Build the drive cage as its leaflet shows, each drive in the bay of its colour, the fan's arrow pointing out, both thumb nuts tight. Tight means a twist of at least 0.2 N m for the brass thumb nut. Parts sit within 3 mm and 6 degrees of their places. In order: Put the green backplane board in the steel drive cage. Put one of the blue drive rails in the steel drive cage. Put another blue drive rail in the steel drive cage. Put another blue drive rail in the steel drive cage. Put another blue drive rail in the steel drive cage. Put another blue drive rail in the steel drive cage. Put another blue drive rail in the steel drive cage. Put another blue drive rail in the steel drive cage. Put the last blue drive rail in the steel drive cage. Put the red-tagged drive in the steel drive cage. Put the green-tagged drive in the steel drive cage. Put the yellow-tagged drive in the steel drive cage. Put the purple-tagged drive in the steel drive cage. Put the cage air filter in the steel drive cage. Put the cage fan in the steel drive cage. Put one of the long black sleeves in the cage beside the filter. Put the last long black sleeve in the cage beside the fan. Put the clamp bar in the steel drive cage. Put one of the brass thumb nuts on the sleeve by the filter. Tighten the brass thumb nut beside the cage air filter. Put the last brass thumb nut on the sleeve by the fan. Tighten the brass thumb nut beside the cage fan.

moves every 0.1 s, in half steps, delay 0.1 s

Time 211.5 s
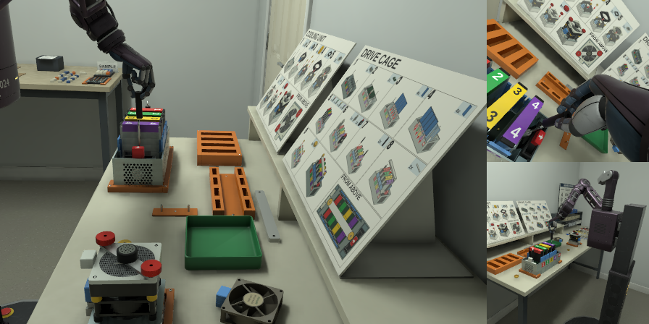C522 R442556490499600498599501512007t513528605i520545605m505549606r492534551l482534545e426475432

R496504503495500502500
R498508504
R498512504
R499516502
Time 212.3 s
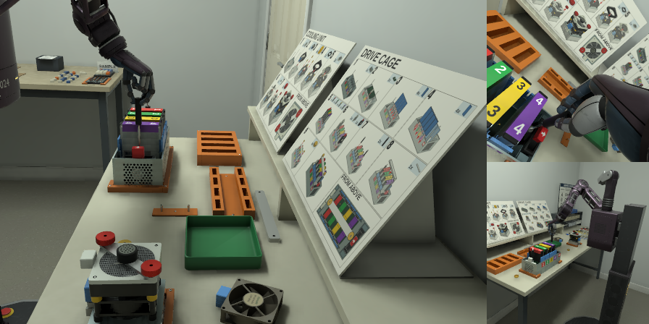C522 R442560491498600495599502512007t513528605i520545605m505549606r492534551l482534545e428477434

hold
R497516501
R499536502
R499550502
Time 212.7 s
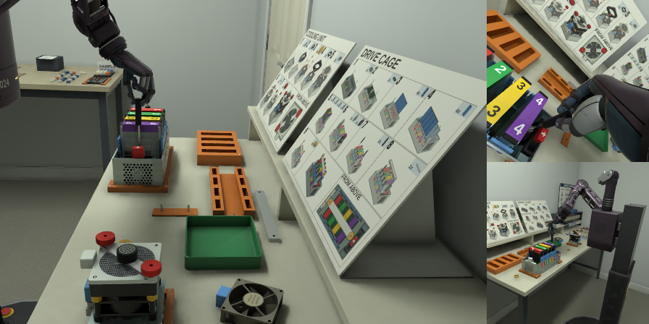C522 R442563490498600495599502512007t512528605i520546606m505549606r492534551l482534545e429479435

R499552502e518530522
R497554501e518532522
R497552501e519534520
R499544502e519532516
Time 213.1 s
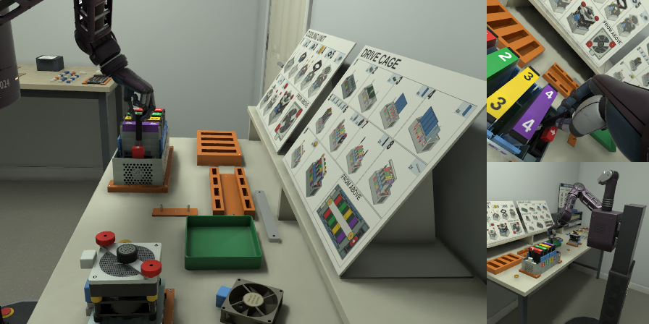C522 R442573490498600495599502512007t512528605i520546606m505549606r492534551l482534545e433486440

R500530500t500505499m500496499e513522510
R499514502t500502500i500499500m500499500
Rt500499500i500501500m500501500
Rt500497500i500504500m500504500
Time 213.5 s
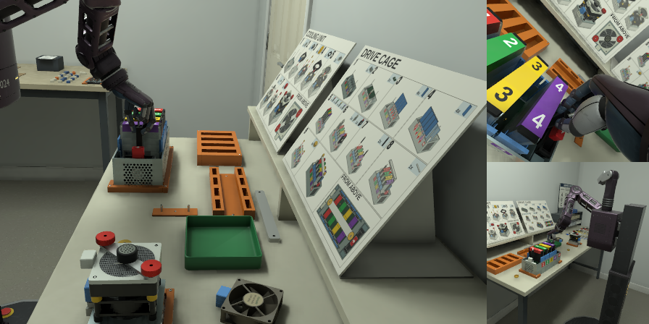C522 R442578490498600495599502512008t512527605i520546606m505550606r492534551l482534545e435489441

Rt500495500i500506500m500505500
Rt500493499i500512499m500508499r500500502l500499502
Rt500497499i500509499m500504499l500499503
Ri500505500r500500503
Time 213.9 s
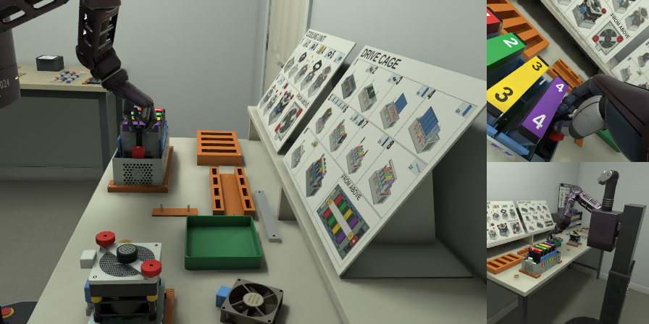C522 R442578490498600495599502512021t512522605i520554605m505556605r492534552l482534546e435489441

Rl501499502
Rr500500502l501500502
hold
Rl500500501
Rr500499501
hold
R497486501
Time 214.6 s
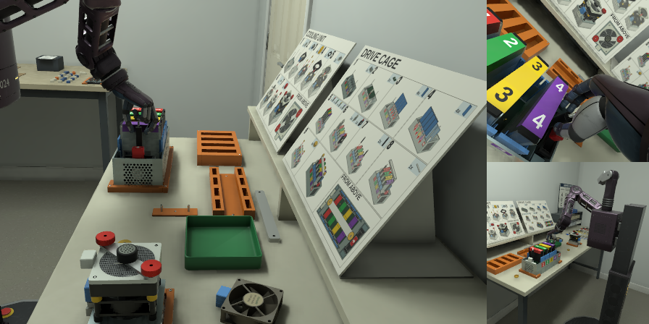C522 R442578490498600495599502512023t512522604i520557606m505557605r492534555l482533550e435489441

R497464501
R506440496
R518424489501500498500
R538428476502500496500t501494500i500506500m500506500e471456440
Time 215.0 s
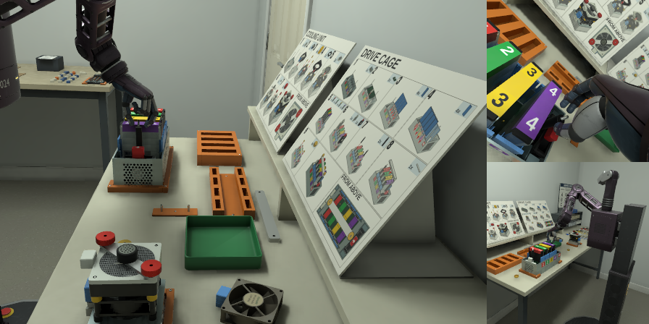C522 R443570490499600495599502512023t512522604i520557606m505557605r492533556l482533550e431482435

R559448463503500495500e479476435
R577474452502500492500e492498432
R587490446502500492500e503518428
R593498442502500490500e510540421
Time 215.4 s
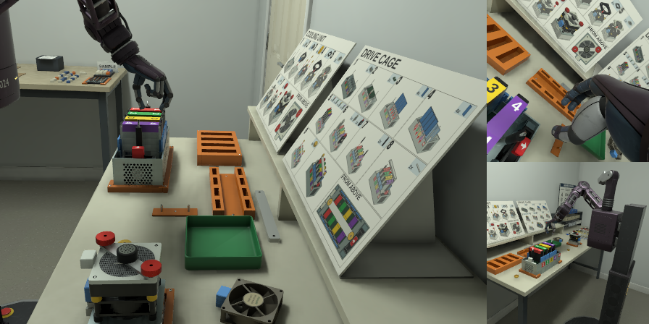C522 R456561482503600497599498512034t513516604i520563606m505563605r492533556l482533550e429480422

R594500440502500490500e515558416
R594500440502500490500e510560423
R596498441502500490500e505558432
R595498443502500490500e502554444
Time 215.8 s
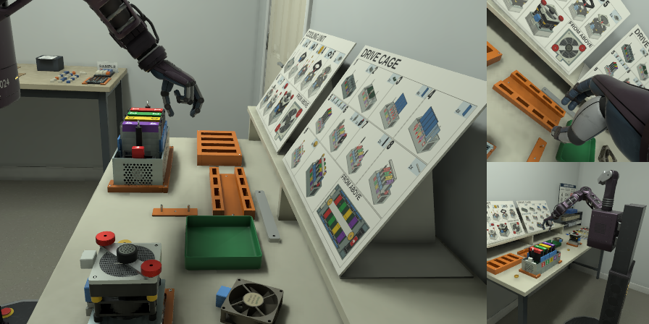C522 R476561470508600499599492512035t513516604i520563606m505563605r492533556l482533550e431492406

R594498440502500490500e500542458
R593502442503500488500e499534469
R592506444503500488500e504544473
R589522447502500490500e509554480
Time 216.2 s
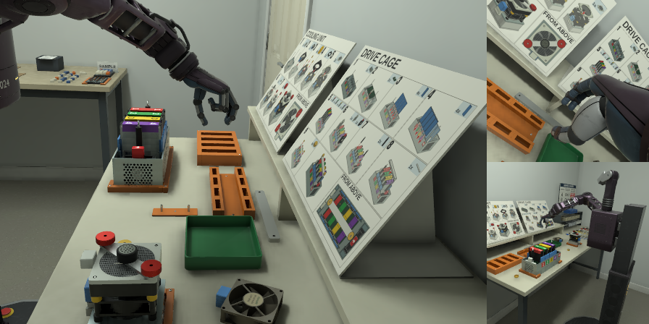C522 R495561457515599501598485512035t513516604i520563606m505563605r492533556l482533550e431500399

R584544448502500490500e515558492
R567568461503500493500e517560501
R546590473503500495500e520564509
R526600488e518564513
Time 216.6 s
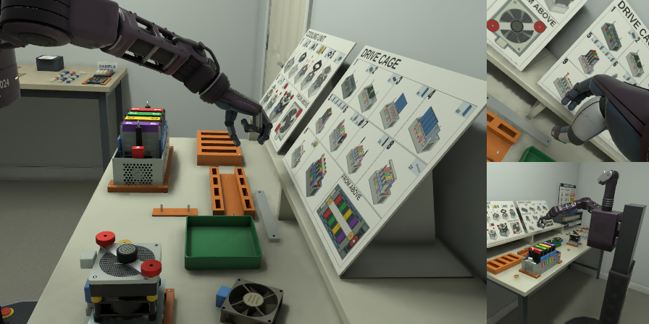C522 R511571447519598502597481512035t513516604i520563606m505563605r492533556l482533550e434512399

R510602498e516566514
R500590504e512562512
R497568505e506548507
R497542505e506530507
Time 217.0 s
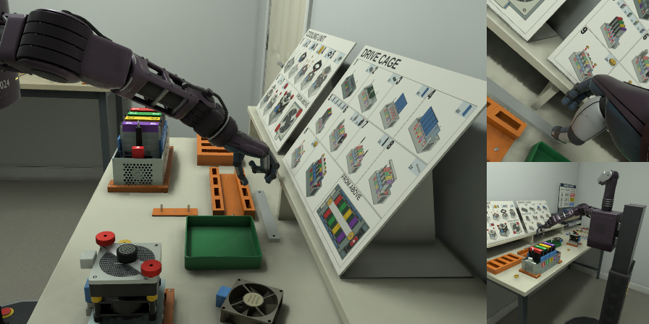C522 R514590446520598502597480512035t513516604i520563606m505563605r492533556l482533550e437523401

R498520504
hold
hold
hold
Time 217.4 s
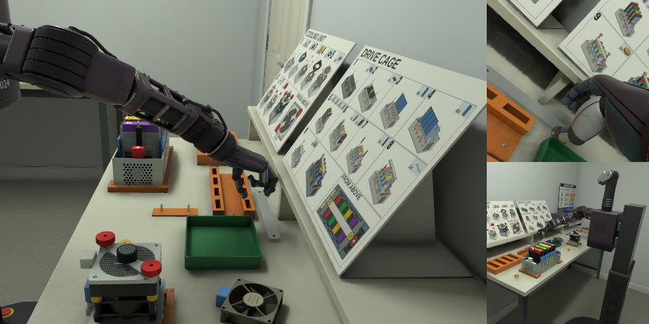C522 R514595446520598503597480512035t513516604i520563606m505563605r492533556l482533550e437525402

hold
R497506501500502496500
R497516501501502494500
R501526503
R507532503
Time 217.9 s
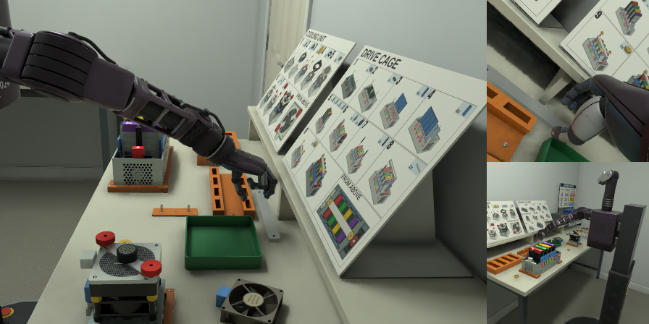C522 R514598446523597503597477511035t513516604i520563606m505563605r492533556l482533550e437529402

R515532505
R521528503
R522524504
R522522501
